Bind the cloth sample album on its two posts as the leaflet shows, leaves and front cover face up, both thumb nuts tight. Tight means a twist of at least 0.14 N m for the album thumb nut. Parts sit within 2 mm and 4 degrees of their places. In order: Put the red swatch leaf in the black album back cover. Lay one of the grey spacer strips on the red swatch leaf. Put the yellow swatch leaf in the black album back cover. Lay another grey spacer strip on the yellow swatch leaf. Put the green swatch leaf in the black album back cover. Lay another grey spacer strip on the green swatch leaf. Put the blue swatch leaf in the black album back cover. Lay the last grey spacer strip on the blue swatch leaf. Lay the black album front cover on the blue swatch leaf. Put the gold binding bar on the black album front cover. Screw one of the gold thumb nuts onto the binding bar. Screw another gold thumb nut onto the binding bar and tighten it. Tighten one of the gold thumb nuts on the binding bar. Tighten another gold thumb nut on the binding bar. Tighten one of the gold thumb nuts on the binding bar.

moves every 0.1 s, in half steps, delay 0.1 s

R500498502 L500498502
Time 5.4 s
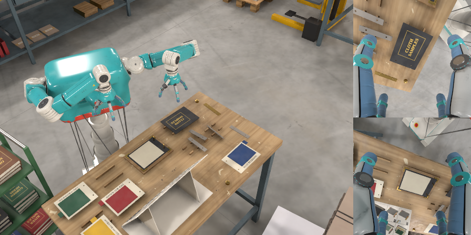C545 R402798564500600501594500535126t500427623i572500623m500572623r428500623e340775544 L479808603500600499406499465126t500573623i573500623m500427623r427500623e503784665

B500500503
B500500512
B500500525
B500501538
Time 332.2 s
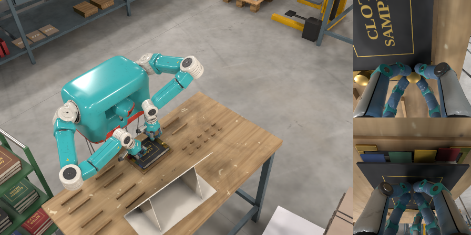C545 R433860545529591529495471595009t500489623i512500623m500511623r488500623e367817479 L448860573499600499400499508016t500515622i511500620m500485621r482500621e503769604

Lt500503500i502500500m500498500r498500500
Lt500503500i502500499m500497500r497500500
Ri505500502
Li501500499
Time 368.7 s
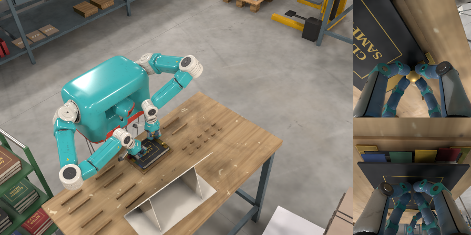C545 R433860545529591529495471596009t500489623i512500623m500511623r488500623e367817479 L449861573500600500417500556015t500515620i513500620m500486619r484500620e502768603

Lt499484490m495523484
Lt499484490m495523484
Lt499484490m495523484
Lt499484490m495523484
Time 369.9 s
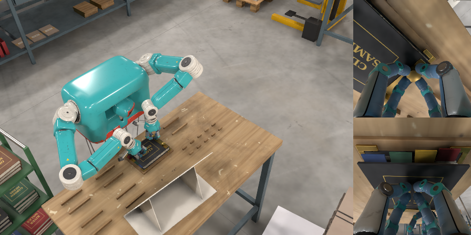C545 R433860545529591529495471596009t500489623i512500623m500511623r488500623e367817479 L449861573500600499433500574015t500516621i513500619m500487619r484500620e502768603

L496498500500522500500t499483489m495522485
Lt499483489m495522485r528500480
Lt499483490m495522485
Lt499483490m495522485r530500478
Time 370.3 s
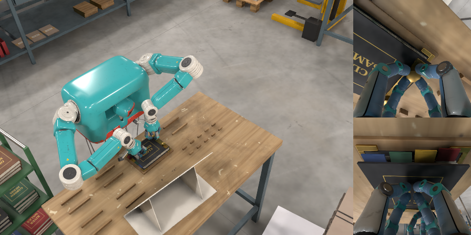C545 R433860545529591529495471596009t500489623i512500623m500511623r488500623e367817479 L448861573500600500442500581015t500516620i513500619m500487619r484500620e503768603

Ri506500502 Lt499483490m495522485
Lt499483490m495522485
Lt499483490m495522485
L498498500500506500500t499483490m495522485
L498498500500512500500t499483490m495522485
L496498500500516500500t499483490m495522486
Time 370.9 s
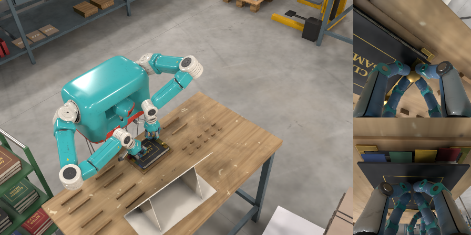C545 R433860545529591529495471596009t500489623i512500623m500511623r488500623e367817479 L448861573500600500444500583015t500516620i513500620m500487619r485500620e503768603

L496498498500520500500t499483490m495522486
L496498498500520502500t499483490m495523485e498498498
L496498498500520502500t499483490m495523485
L496498500500520500500t499483490m495523485r528501480
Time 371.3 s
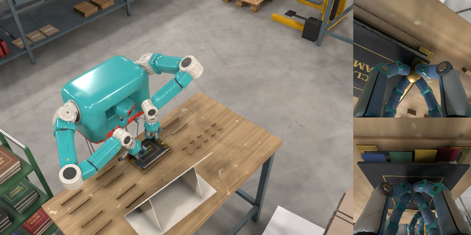C545 R433860545529591529495471596009t500489623i512500623m500511623r488500623e367817479 L448861573500600500455500589015t500516620i513500620m500487620r484500620e503768603

Rt500494503 L496498500500522500500t499483489m495522485
L496498500500522500500t499483489m495522485r528501479
L498498500500520500500t499483489m495522485r528501479
L498498500500516500500t499483489m495522485r529501479
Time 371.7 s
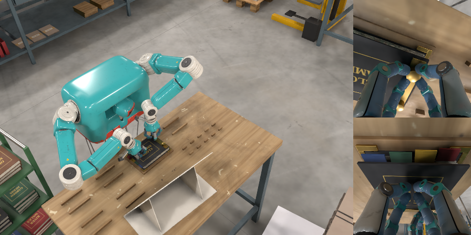C545 R433860545529591529495471596009t500489623i512500623m500511623r488500623e367817479 L448861573500600500468500595015t500516620i513500620m500487620r484500620e502769603

L498498500500510500500t499483489m495522485r529501478
Lt499483489i480501487m495522485r530501477
Ri505500503 Lt499483490i480501487m495522485r530501478
Lt499483490i480501487m495522485r529501478
Lt499483490i480501487m495522485r529501478
Lt499483489i480501487m495522485r529501478
Lt499490495i488501494m498513493r518500490
Lt500499500i499500500m500502500r502500500
Lt500501500i501500500m500499500r499500500
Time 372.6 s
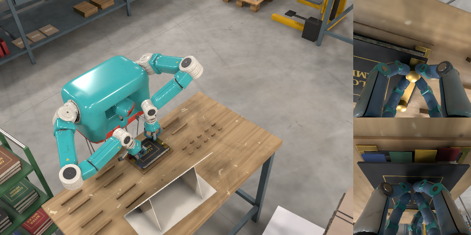C545 R433860545529591529495471596009t500489623i512500623m500511623r488500623e367817479 L448861573500600500473500596016t500516620i514500620m500486620r484500620e503769603

Lt500502500i502500500m500498500r499500500
Ri505500502 Lr500500499
hold
L500496500
L500492500
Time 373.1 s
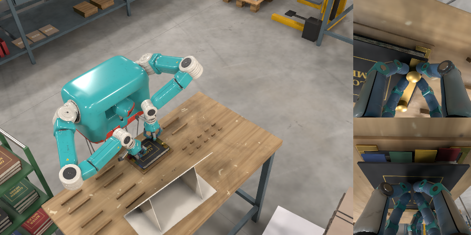C545 R433860545529591529495471596009t500489623i512500623m500511623r488500623e367817479 L448861573500600500474500596020t500518620i516500620m500484620r481500621e502769603

L502484502500490500500
L504470502500466500500r502500499
Ri506500502 L515468491498446500500e504476520
L535478467500442500500t500502501i504500501m500496501r498500501e507486517
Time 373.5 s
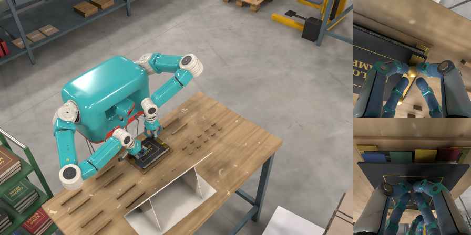C545 R433860545529591529495471596009t500489623i512500623m500511623r488500623e367817479 L449857573500600500458500591021t500518621i516500620m500484620r482500620e503767605

Rt500494502 L552490448500444500500t500504502i506500502m500495502r495500502e511502513
L559496439500448500500t500504502m500494503r495500503e511510507
L552504448500458500500t500503501i504500502r496500502e508514501
L532518469500476500500t500502501i503500501m500497501e503518494
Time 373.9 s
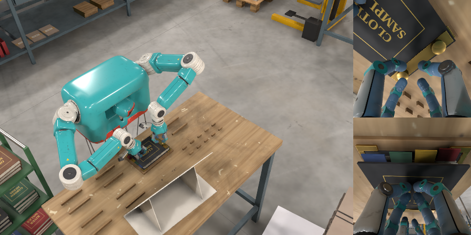C545 R433860545529591529495471596009t500489623i512500623m500511623r488500623e367817479 L460855562500600500426500567029t500522623i521500622m500479623r478500622e505766607

Ri505500502 L513526487500490500500i502500501
Rt500494503 L504518496r499500500
L500506500
hold
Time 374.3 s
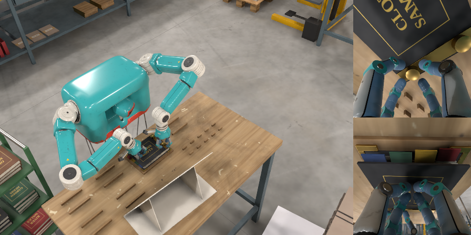C545 R433860545529591529495471596009t500489623i512500623m500511623r488500623e367818479 L463860559500600500421500561033t500523623i523500623m500477623r477500623e505770606

Ri505500503
hold
Lt500501500
Lt500498499i498500499m500502499r501500499
L498498498t500492497i490500496m500510496r510500496
Lt500486494i481500491m500519491r518500492
Lt500500501i500500501m500500501r499500501
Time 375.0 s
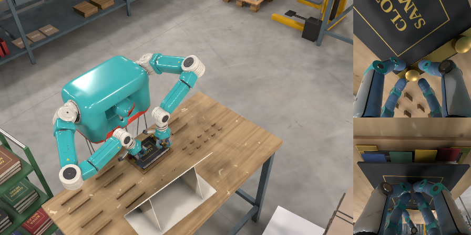C545 R433860545529591529495471596009t500489623i512500623m500511623r488500623e367817479 L463860559500600500421500561028t500521622i521500622m500479622r479500622e505770606

Lt500503502i503500503r496500502
Lt500495498i494500498m500508497r510500496
Lt500484492i479500488m500522488r523500488
Lt500479487i471500480m500530480r531500480
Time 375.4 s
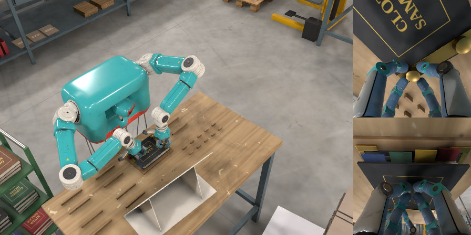C545 R433860545529591529495471596009t500488623i512500623m500511623r488500623e367817479 L463860559500600500421500561021t500518622i516500622m500483622r481500622e505770606

Lt500486492i481500488m500520488r523500487
Rt500495503 Lt500488493i484500491m500517490r520500489
Lt500487493i484500490m500517490r521500488
Lm500518489r522500487
L500498500t500486492i482500489m500519489
Lm500519488r523500486
Lt500485492m500520488r524500486
Lt500485491i481500488m500520487r524500485
Ri506500502 Lt500484491m500521487r525500485
Lt500484490i480500487m499521486r525500484
Rt500494502 Lt500483490m499522486r526500484
L498498500500504500500i479501486m499523485r527501483
L498498502500510500500t500482489i478501485r527501482
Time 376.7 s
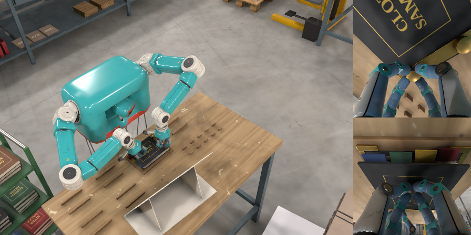C545 R433860545529591529495471596009t500489623i512500623m500511623r488500623e367817479 L463860559500600500421500561015t500515621i513500620m500486620r483500621e505770606

L498498502498516500500m499524484
L500498500500520500500t500482488i476501484m499525483r529501480
L500498500500520500500m499525482r529501480
Rt500494503 L500498500500520500500
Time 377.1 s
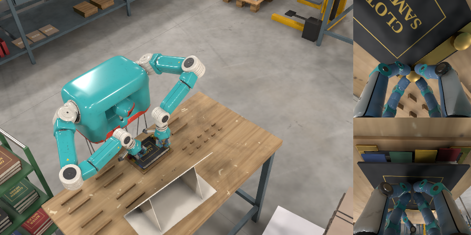C545 R433860545529591529495471596009t500489623i512500623m500511623r488500623e367817479 L463860559500600500428500569015t500515621i513500620m500486620r483500621e506771606

L500498500500520500500
L500498500500520500500
L500496500500522500500
L500496500500522500500
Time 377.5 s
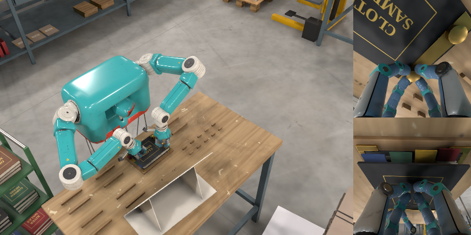C545 R433860545529591529495471596009t500489623i512500623m500511623r488500623e367817479 L463860559500600500438500578015t500515621i513500620m500486620r484500621e506771606

L500498500500518500500
Lt500481488i477501484m499524484r528501480
hold
hold
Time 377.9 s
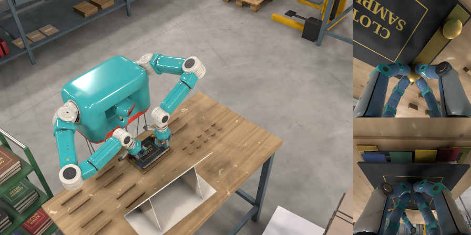C545 R433860545529591529495471596009t500489623i512500623m500511623r488500623e367817479 L463860559500600500447500585015t500515621i513500620m500487620r484500621e506772606

L500498502500510500500
L500498502500518500500e498494500
L500498500500522500500
Ri505500503 L500498500500522500500i477501483m499524483r528501480
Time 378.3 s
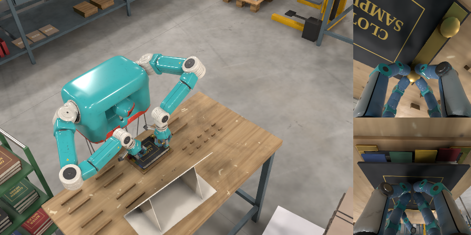C545 R433860545529591529495471596009t500489623i512500623m500511623r488500623e367817479 L463860559500600500452500588015t500515621i513500620m500486620r484500621e506772606

L500498500500522500500i477501484m499525483r528501480
L500498500500522500500i477501484m499525483r528501480
L498498500500522502500i477501484m499524483r528501480
L500498500500520502500i477501484m499525483r528501480
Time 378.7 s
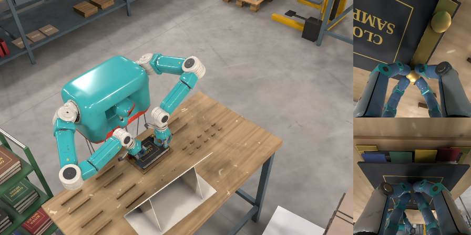C545 R433860545529591529495471596009t500489623i512500623m500511623r488500623e367817479 L462860559500600500466500594015t500515621i513500620m500486620r484500621e506772606

L500498500498520500500i477501484m498525483r529501480
L500498500498520500500i478501485m498525484r529501480
L500498500500514500500i478501485m498524484r529501480
Li478501485m498524484r530501480
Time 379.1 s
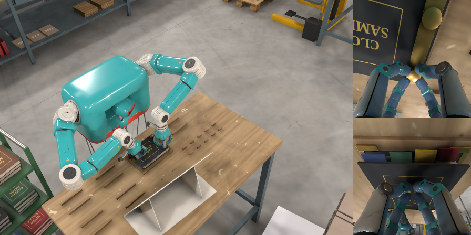C545 R433860545529591529495471596009t500489623i512500623m500511623r488500623e367817479 L462860559500600499481501598015t500515621i512500620m500487620r483500621e507773606

Ri506500502 Li478501485m498524483r529501479
Li478502485m498524483r530501479
Li478502485m498524483r530501479
Li478502485m498524484r530502479
Lt500486492i483501490m498519489r524501486
Lt500495498i494500497m499507497r509501496
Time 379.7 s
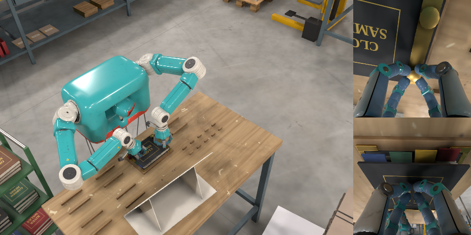C545 R433860545529591529495471596009t500489623i512500623m500511623r488500623e367817479 L462860559500600500481500598015t500515621i512500620m500487620r483500621e507773606

Lt500501500i501500500m500499500r499500500
Rt500493502i505500502 Lt500502500i502500500m500498500r498500500
Li502500500m500498500
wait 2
Rt500494503
Lt500500499
L500490502
R498504500 L500480502
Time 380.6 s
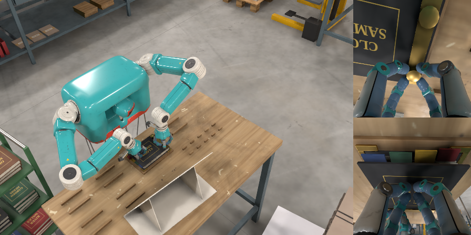C545 R433860545529591529495471596009t500488622i512500623m500511623r488500623e367818479 L462860559500600500482500598021t500518621i515500620m500484621r481500622e507773606

R498498500 L505464508
R498488498 L514450521t500505502i506500501m500494501r496500501
R491470493498500502500 L534444545500496500500t500515502i517500502m500484501r486500501
R483454483494500504500t500493501i505500500m500505500r495500500 L554448568500494500500t500524502i526500502m500475502r477500501e532462592
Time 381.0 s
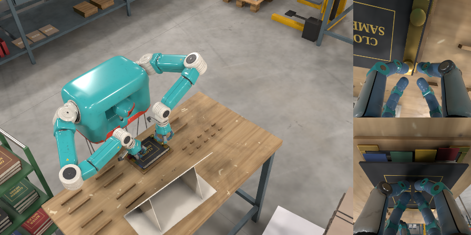C545 R433859545528591529495471596014t500484625i515500625m500511623r488500623e367817479 L465852562500600499482501598026t500521621i518500621m500481621r479500622e508769610

R467448461491500509500t500491499i510500499m500513500r487500500 L567452585500494500500t500523502i525500502m500476502r477500501e534466614
R447450436487500513500t500485498i517500498m500521500r479500500 L572456594500492500500t500515501m500483501e531478630
R433450419481500518500t500480498i523500499m500526500r474500500 L574458596500492500500t500507500i509500500e524488641
R426450412480500520500t500479499i523500499m500525500r475500500 L574458596500492500500i504500500e510494642
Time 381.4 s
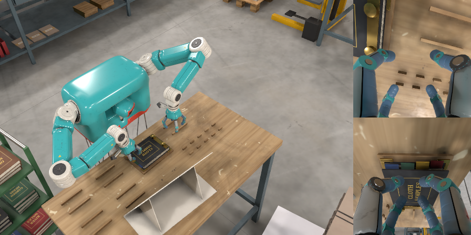C545 R424849534521595522497478598040t500471624i527500623m500525623r474500623e361807476 L480843580500600499476501597075t500545624i543500623m500456624r456500623e515762634

R424450410480500520500 L570462589502492500500e501500632
R424452408480500520500 L559468577502494500500m500499500r499500500e491506611
R431456413482500520500i504500500 L540476551502496500500i501500500
R440462427483500517500 L520486528
